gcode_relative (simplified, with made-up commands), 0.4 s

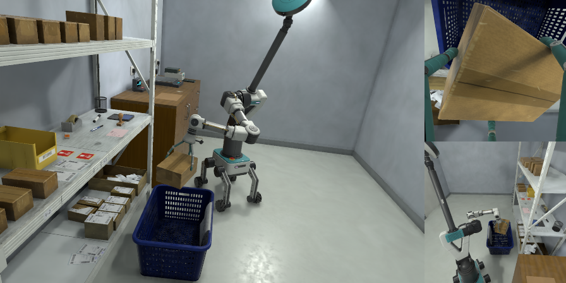R 340 -617 550, 6 -28 -96, 62 -74 26, 172, tips 0 -79 202, 87 38 198, -93 44 194. Base. Camera 1875 -1318 1355, -80 48 -35, 47 87 10

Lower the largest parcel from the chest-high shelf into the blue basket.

G91 G1 X20.9 Y2.1 Z-89.7 A-1.2 B-1.7 C12.8 S156.9
M100 (thumb) 0.0 -1.2 -0.1
M100 (index) 0.6 1.5 0.0
M100 (middle) -0.8 1.4 -0.1
